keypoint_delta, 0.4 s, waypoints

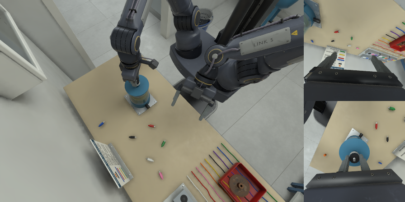R -87 539 331, 0 100 0, -21 0 -98, 30. L 126 541 192, -33 77 -55, 86 1 -51, 110. Base. Camera 746, -3 92 39, 100 3 0

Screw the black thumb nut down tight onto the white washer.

R500501500508499459492499540 L500500500
